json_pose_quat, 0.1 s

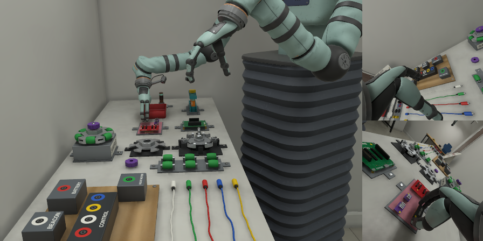R 426 -336 36, -1 0 -100, 54 84 -1, 33, tips 13 17 104, 18 62 105, 3 62 105. L 520 213 281, 0 0 -100, -100 0 0, 81, tips 13 10 103, 18 -89 104, 3 -90 105. Base. Camera 955 833 409, -48 -83 -29, -86 51 -3
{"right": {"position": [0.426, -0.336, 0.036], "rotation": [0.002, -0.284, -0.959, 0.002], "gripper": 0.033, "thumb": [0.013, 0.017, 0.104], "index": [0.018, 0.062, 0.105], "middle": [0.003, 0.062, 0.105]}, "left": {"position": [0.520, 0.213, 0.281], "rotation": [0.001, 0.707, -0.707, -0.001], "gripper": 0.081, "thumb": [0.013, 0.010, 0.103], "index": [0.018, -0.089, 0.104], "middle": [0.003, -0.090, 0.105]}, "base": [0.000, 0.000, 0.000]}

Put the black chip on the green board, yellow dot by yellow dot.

{"right": {"position": [0.426, -0.336, 0.044], "rotation": [0.002, -0.283, -0.959, 0.002], "gripper": 0.018, "thumb": [0.014, 0.028, 0.102], "index": [0.018, 0.055, 0.104], "middle": [0.003, 0.058, 0.104]}}
